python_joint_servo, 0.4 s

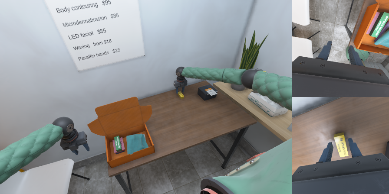R joints 65 35 -77 60 73 -77 34, 959 -346 40, 0 1 -100, -16 -99 0, 46. L joints 100 77 -120 116 83 -71 34, 623 493 195, 0 0 -100, -9 -100 0, 50. Torso joints 816. Base. Camera 100 245 856, 74 -22 -64, -37 -92 -12
right.servo_j([1.126, 0.604, -1.348, 1.044, 1.277, -1.348, 0.595])
right.gripper.move(0.046)
left.servo_j([1.746, 1.345, -2.086, 2.022, 1.448, -1.237, 0.600])
left.gripper.move(0.050)
torso.move(0.816)
base.move(0.000, 0.000, 0.000)

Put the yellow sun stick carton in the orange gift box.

right.servo_j([1.111, 0.583, -1.346, 1.002, 1.269, -1.328, 0.576])
right.gripper.move(0.043)
